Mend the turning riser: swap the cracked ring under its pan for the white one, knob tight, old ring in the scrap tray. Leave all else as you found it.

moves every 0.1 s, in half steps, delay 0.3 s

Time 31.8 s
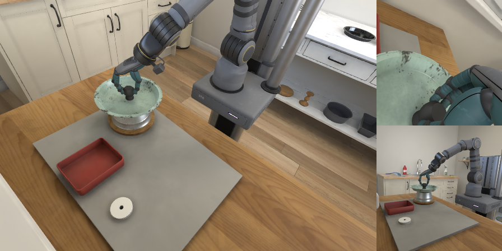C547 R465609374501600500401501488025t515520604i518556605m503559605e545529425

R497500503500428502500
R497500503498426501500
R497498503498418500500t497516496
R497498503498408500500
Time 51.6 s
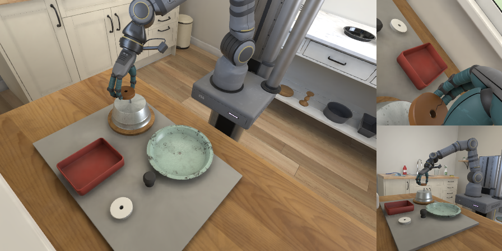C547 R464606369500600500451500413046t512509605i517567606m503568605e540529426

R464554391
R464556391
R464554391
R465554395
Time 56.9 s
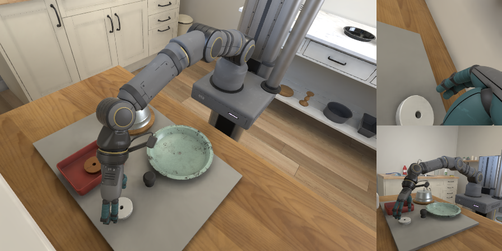C547 R473631297500600500493500400069t513498605i518580606m503580605e517570386

R502522500t500504500m500495500
Rt500504500i500497500m500495500
Rt500504500m500495500
Rt500504500i500497500m500495500
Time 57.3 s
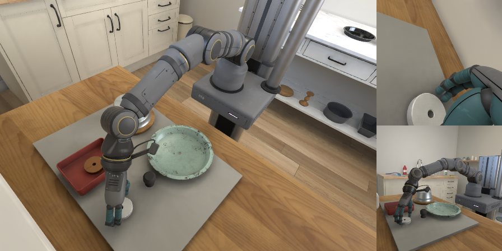C547 R475638297500600500493500400058t513504605i518576606m504573605e517571385

Rt500504500i500497500m500498500
Rt500498500i500497500m500501500
Ri500497500
Ri500497500
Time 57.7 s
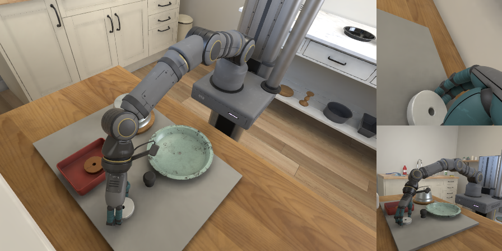C547 R475639297500600500493500400050t513508605i518573606m504568605e517572385

Ri500497500
Ri500496500
Ri500496500
Ri500495500
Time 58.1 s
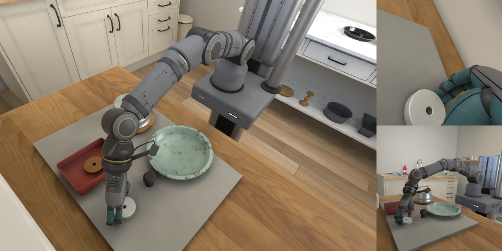C547 R475638297500600500493500400051t513506605i518569606m504569605e517572385

Rt500506500i500497500m500498500
R499496504t501514499i500494499m500495499
R499480514500498500500t501520498i500491498m500494499
R497462530500494500500i500489498
R492450560500490500500t501518498i499484497m500494499e503432540
R489446590500486500500
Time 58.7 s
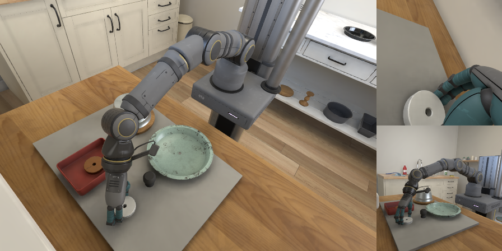C547 R475638297500600500493500400047t513507605i518567606m504567605e517572385

R487446610500484500500
R487446618500482500500t502519497
R487448618500480500500
R489450619502480500500
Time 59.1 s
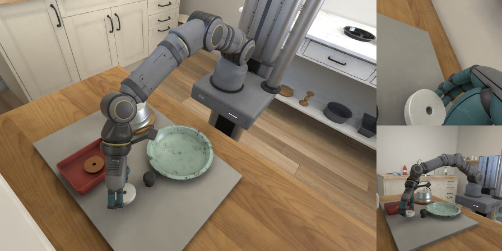C547 R474631305500600500498500400044t512509605i518567605m504564605e517561391

R489450619502482499500
R487448618502482499500
R486448620500482498500
R487448618500480498500
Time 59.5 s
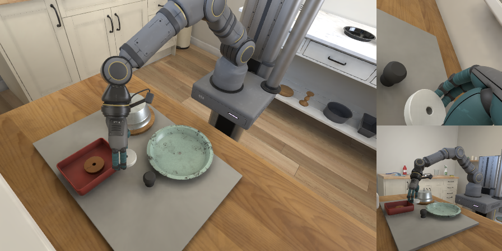C547 R471622326499600500509500400044t513509604i518567605m504564605e517548405

R487450618500480498500
R487454618502480499500
R486466622502480500500
R485484618502480500500
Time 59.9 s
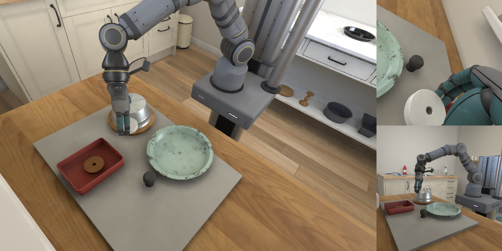C547 R469613347500600500520500402044t513509604i518567605m504564605e520541417

R488508594500482498500
R491524564500486498500
R496524534
hold
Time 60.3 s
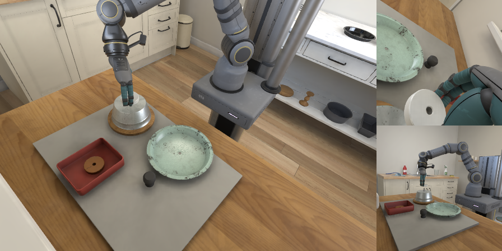C547 R467607367499600500532500405044t513509604i518567605m504564605e522537424

R499504504
hold
hold
hold
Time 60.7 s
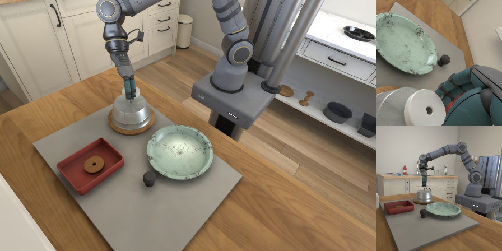C547 R466610376500600500537500407044t513509604i518567605m504564605e521537427

hold
hold
R500500498
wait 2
R495500495
R490502489
R492504490
R495506495
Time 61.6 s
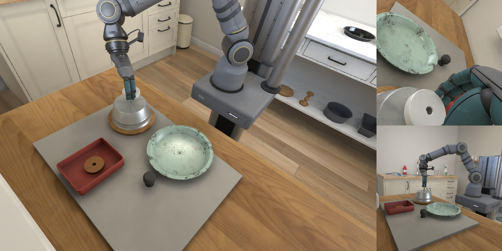C547 R466611376500600500538500407044t513509604i518567605m504564605e521537426

R498508500
R498512500
R500520500
R500528500
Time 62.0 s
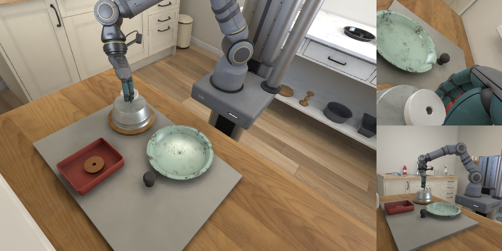C547 R464611374500600500538500407044t513509604i518567605m504564605e520538426

R500534500
R500534500
R500522500
R500510500
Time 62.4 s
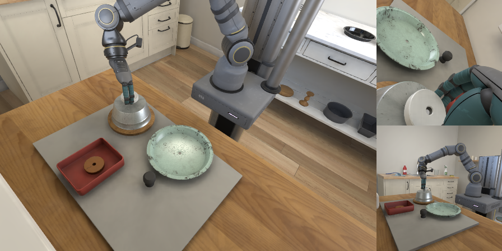C547 R464615374500600500538500407044t513509604i518567605m504564605e519539426

hold
hold
Rt501514499i499488499m500497500
R500498500t500505500i500496500m500499500
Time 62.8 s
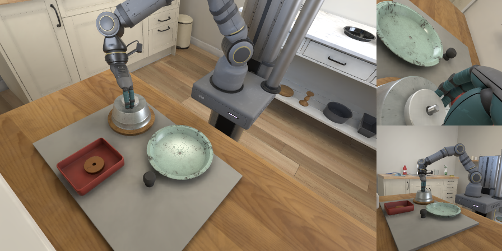C547 R464619374500600500538500407044t513509604i518567605m504564605e517540426

Rt500499500i500501500m500501500
R500494500t500499500i500501500m500501500
R500474498t500499500i500502500m500502500
R503454495502500500500t500498500i500502500m500503500
R520444476505500503500t500495500i500505500m500507500
R542450452511500505500t500496500i500506500m500509500
R566468429517500506500t500498500
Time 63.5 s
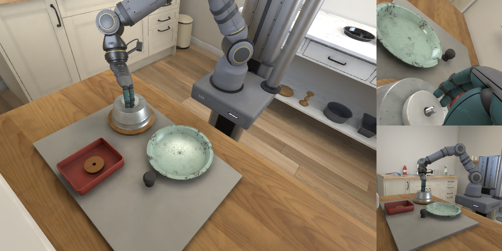C547 R464617374500600500537500407048t513506604i518569606m503566605e518540426

R580486414521500507500m500504500
R587500407523500507500
R588508405522500509500
R590510404521500509500
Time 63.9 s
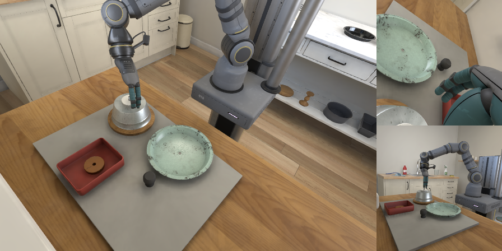C547 R472609366497600507537508408059t513503605i518575606m503574605e524536424

R588510404521500509500
R588510404521500509500
R588512405521500509500
R588512405521500509500
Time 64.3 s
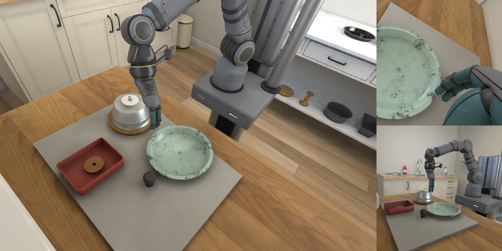C547 R488610350492597521536523410060t513502604i518575606m503575605e530535417

R590512406521500507500
R588512405521500507500
R585510409521500509500
R571508424517500508500
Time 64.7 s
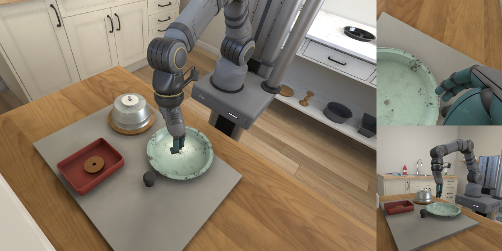C547 R504612333486593534535536414060t513502604i518575606m503575605e532537408

R554506443511500505500
R530504468505500503500
hold
hold
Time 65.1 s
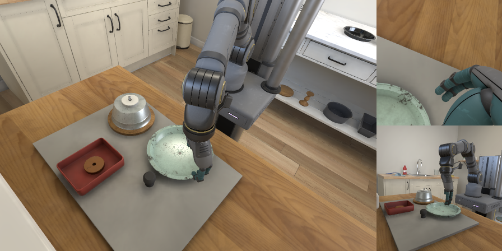C547 R517614320482588544533547418060t513502604i518575606m503575605e535545393

hold
hold
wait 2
R498498501
hold
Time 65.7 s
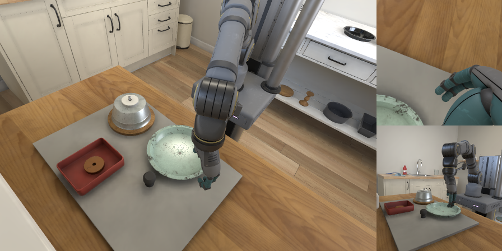C547 R520614316481587546532550420060t513502604i518575606m503575605e537548389

hold
R498514501t500505500i500496500m500495500
R498528501
R497540503t500505500m500495500
R497544503t500505500i500496500m500495500
R497546505t500504500i500496500m500495500
R497548505t500504500i500496500m500495500
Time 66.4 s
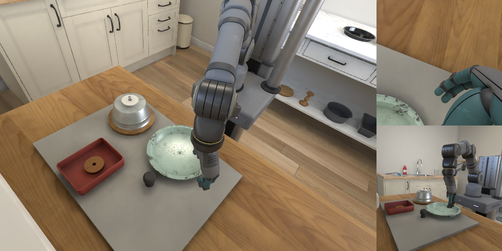C547 R520616316481587546532550419053t513506605i518572606m503572605e536548389

R496544507t500504500i500496500m500495500
R496540507t500504500i500495500m500495500
R494534507t500504500i500495500m500495500
R494528509t500504500i500494500m500495500
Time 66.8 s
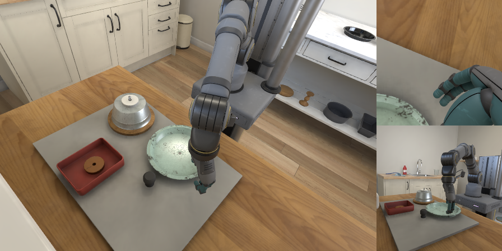C547 R520624317481587546532550420044t513510605i518568606m503566605e536550388

R495524511t500504500i500494500m500495500
R495520511t500504500i500494500m500495500
R495520511t500504500i500494500m500495500
R493518511t500505500i500494500m500495500
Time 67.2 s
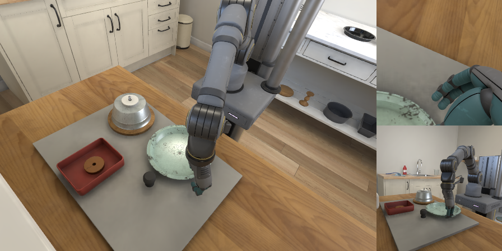C547 R519631318481587546532550420033t513515605i518562606m503560605e535551388

R495512511t500505500i500493500m500495500
R496506509t500505500i500493500m500495500
Rt500505500i500493500m500495500
Rt500505500m500495500
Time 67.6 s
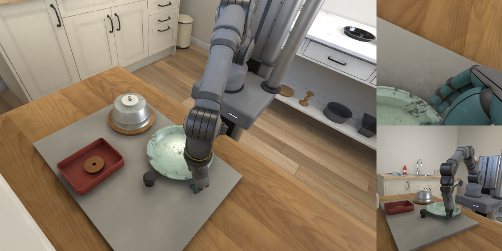C547 R519634319481587546533550420023t513519605i518556606m503554605e534551388

Rt500505500i500499499m500495500
Rt500505500m500494500
Rt500506500
Rt500509497i499493498m500497498
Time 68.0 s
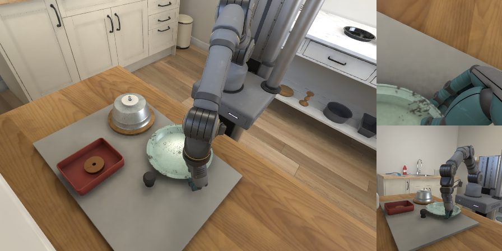C547 R518636321481587546532550420009t513526605i518548606m503548606e534550389

Rt503525488i498481492m501491494
Rt506538475i498472484m501485490
Rt506539472i497471481m501485490
Ri496471481
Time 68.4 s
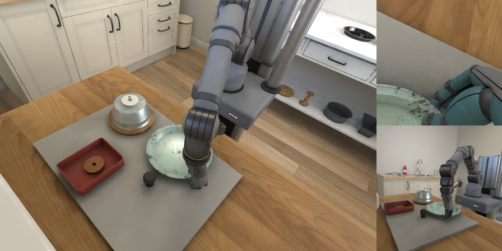C547 R518636321481587546532550420004t513530605i518548605m503545606e534550389

R498500501500500498500t506537474m501485491
Rt507536474m501485491
hold
R500498500500500500500
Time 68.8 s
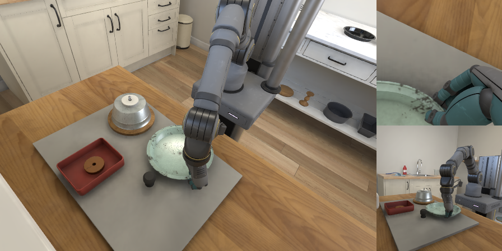C547 R518636321481587546532550420000t513534603i518544604m504543604e534550388

R500490498511500505500
R500482498526500510500
R501476496536500514500
R501472496540500515500i498474483
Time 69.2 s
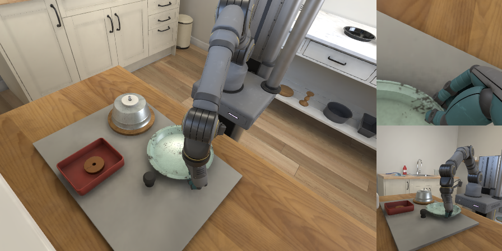C547 R518636321481586547533550420000t513534603i518544604m503543604e534551388

R500456498530500513500
R500436500519500508500
R499416504509496504500
R496404509504490501500
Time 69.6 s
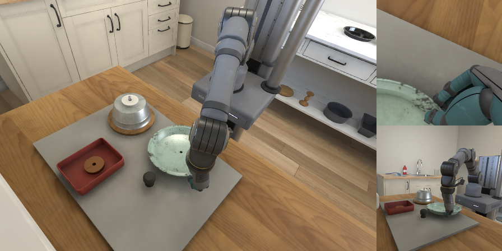C547 R518633321476577559529564429000t513533603i517542604m503543604e537557382

R484398523502480500500
R472400539502472500500
R454422563502466500500
R442448583502464500500
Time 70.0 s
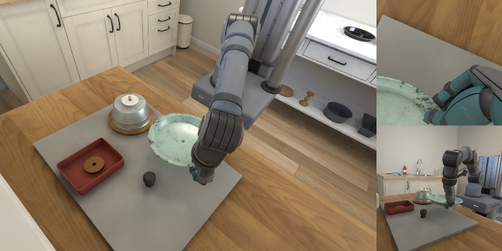C547 R518619321471568567527573437000t514533603i517542604m503542604e539558381

R430472597502464500500
R427486600502466500500t505538473i498475484
R425496600502468500500
R425500600502468500500
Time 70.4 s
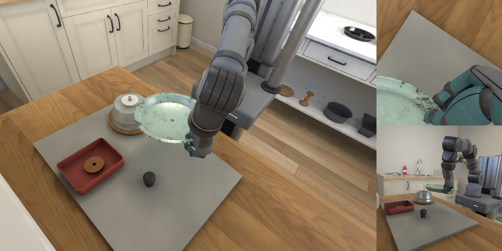C547 R512606328460568561537573442000t514533603i517542604m503542604e538547390

R427502600502468500500
R430508597502468500500
R443516579502474500500
R458520558502480500500
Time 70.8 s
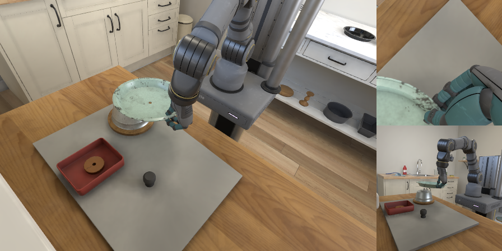C547 R497604347447568550549573453000t514533603i517542604m503542604e538537404

R476516531500488500500
hold
hold
R500498500501500502500
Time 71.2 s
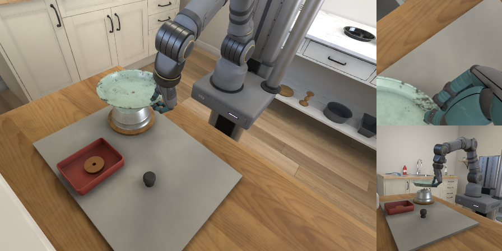C547 R486606361440568541557573462000t514533603i517542604m503542604e538533413

hold
hold
R497502495
R494504488
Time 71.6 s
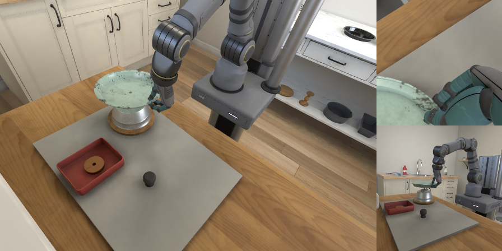C547 R485607363439569539558573463000t514533603i517542604m503542604e539533414

R494506488
R495508495
R498510500
R500512502
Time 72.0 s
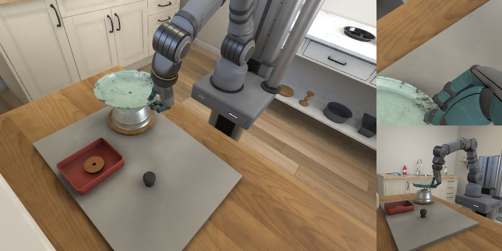C547 R485608362438568539557573463000t514533603i517542604m503542604e538533413

R500520500
R500528500
R498522500
hold
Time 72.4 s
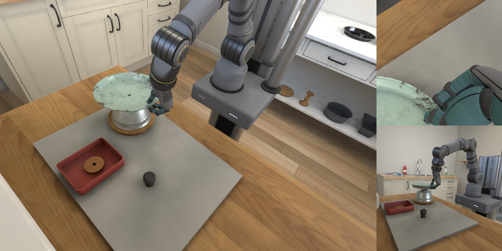C547 R484609361439568539557573463000t514533603i517542604m503542604e537534412

R500502500
hold
hold
hold
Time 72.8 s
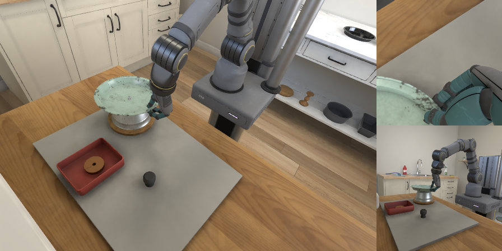C547 R484613361438568539557573463000t514533603i517542604m503542604e537534411

hold
Rt501522490i499487494m501492496
Rt499500500i500499500m500499500
R498496501t500499500i500501500m500501500
R500496500t500499500i500501500m499502500
R510492494t500500499i500502500m500503500
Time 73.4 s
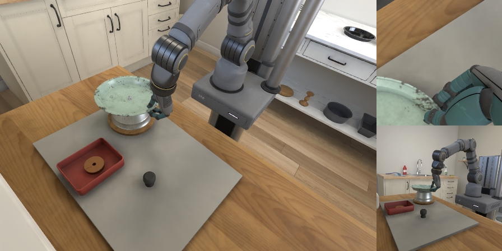C547 R484613361438568539557573463000t514532603i517542604m504543604e537534411

R520488484499500498500t500499499i500503500m500503500
R526482467496504493500t500492500i500510500m500510500
R526482451491510486500t500486500i500518500m500517500
R513494435483514477500t500483500i500520500m500519500
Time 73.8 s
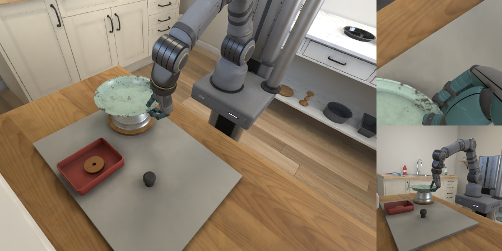C547 R484613361438568540557573463002t513530604i517544605m504544605e537534411

R502510429478518470500t500483500i500519500m500519500
R494522427475520467500t500485500i500515500m500516500
R493526426473522467500t500490501
R491526426470522468500
